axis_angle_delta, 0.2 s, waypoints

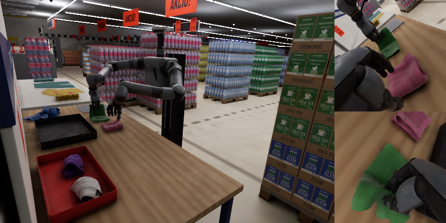R 544 -182 91, -5 -44 -90, 9 89 -44, 5, tips 18 38 123, 25 59 124, 6 60 125, -13 55 121. L 537 212 119, -1 -17 -99, 0 99 -17, 55, tips 17 -11 123, 27 -82 125, 6 -83 125, -16 -83 121. Base. Camera 1008 1384 537, -58 -76 -29, -80 60 4

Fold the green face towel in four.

right position: 0.0 1.2 -0.1; rotation: -0.99 0.10 -0.01 4.3; gripper: 0.0; thumb: 0.1 1.2 -0.4; index: -0.1 -0.8 -0.2; middle: 0.0 -0.5 -0.2; ring: 0.0 0.0 0.0
left position: 0.0 0.0 0.0; thumb: 0.0 0.0 0.0; index: 0.0 0.1 0.0; middle: 0.0 0.0 0.0; ring: 0.0 0.0 0.0
base: 0.0 0.0 0.0
